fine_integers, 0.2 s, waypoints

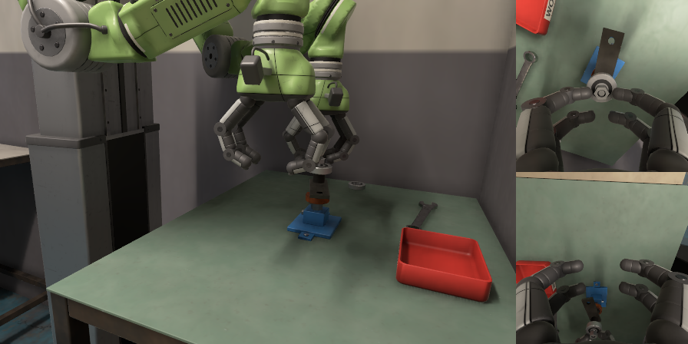R 288 -205 150, 0 0 -100, -99 11 0, 47, tips 18 -31 131, 18 31 130, -18 32 131, -18 -32 131. L 331 7 120, 0 0 -100, -95 -30 0, 25, tips 18 20 130, 18 -21 131, -18 -17 130, -18 17 129. Base. Camera 373 -645 260, -22 94 -25, 97 24 3
28794,-20522,14996,-20927,23384,-48,4650,1817,-3123,13080,1842,3128,13043,-1842,3167,13087,-1842,-3151,13077,33072,698,11988,25280,-18614,-29,2458,1844,2006,13046,1842,-2052,13076,-1842,-1678,12956,-1842,1702,12949,0,0,0

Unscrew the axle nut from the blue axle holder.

28815,-20533,14983,-20906,23414,-60,4651,1817,-3188,13112,1842,3118,13059,-1842,3174,13097,-1842,-3158,13088,34008,683,12004,19606,-24523,-42,2247,1844,1925,13084,1842,-1940,13092,-1842,-1820,13019,-1842,1855,13012,10,0,0
